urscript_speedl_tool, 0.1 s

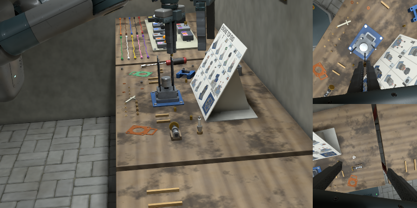R 132 386 1516, 0 100 0, -28 0 -96, 128. L 30 518 1915, -1 100 0, 65 0 76, 9. Base. Camera 734, -2 36 93, 100 6 0

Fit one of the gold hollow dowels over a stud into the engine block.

speedl(in_tool([0.000, 0.000, 0.000, 0.00, 0.00, 0.00]), a=5) # right
rq_move(0) # right
speedl(in_tool([0.000, 0.000, 0.022, 0.00, 0.00, 0.00]), a=5) # left
rq_move(254) # left
set_base([0.000, 0.000, 0.00])
